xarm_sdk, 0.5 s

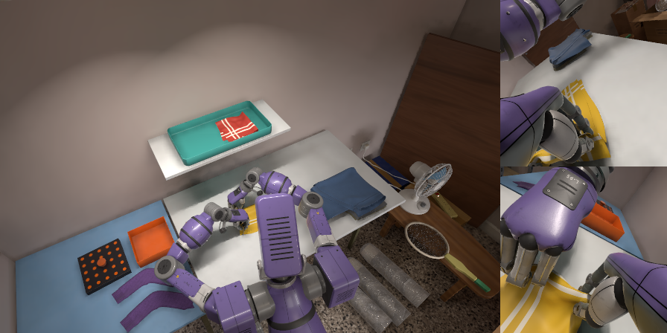R 611 10 41, -6 0 -100, 5 100 0, 0, tips 19 43 123, 23 57 127, 3 49 124, -12 48 122. L 508 22 41, 1 -5 -100, -9 99 -5, 0, tips 17 -42 123, 23 -57 125, 5 -55 125, -12 -51 122. Base. Camera -250 219 1329, 64 -21 -74, -35 -94 -3
right.set_servo_cartesian([611.3, 9.8, 41.4, -180.0, -3.5, 177.0])
right.set_gripper_position(0)
right.move_thumb(18.7, 43.0, 122.7)
right.move_index(23.3, 57.1, 126.9)
right.move_middle(3.3, 48.6, 123.6)
right.move_ring(-12.0, 47.5, 121.7)
left.set_servo_cartesian([507.9, 21.6, 40.8, -177.0, 0.1, -175.0])
left.set_gripper_position(0)
left.move_thumb(17.3, -41.8, 122.7)
left.move_index(23.2, -56.7, 125.3)
left.move_middle(4.6, -55.1, 124.8)
left.move_ring(-12.2, -51.5, 121.9)
base.move(0.0, 0.0, 0.0)

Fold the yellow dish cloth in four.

right.set_servo_cartesian([611.5, 6.2, 48.3, -180.4, -2.5, 177.1])
right.move_thumb(18.8, 69.2, 109.8)
right.move_index(19.1, 34.0, 116.6)
right.move_middle(4.7, 42.0, 120.6)
right.move_ring(-12.0, 47.4, 121.7)
left.set_servo_cartesian([508.0, 16.9, 49.3, -177.9, 0.6, -175.0])
left.move_thumb(18.5, -67.6, 109.8)
left.move_index(19.7, -38.1, 117.9)
left.move_middle(4.8, -47.7, 121.3)
left.move_ring(-12.2, -50.5, 121.9)
base.move(-0.2, 0.1, 0.0)
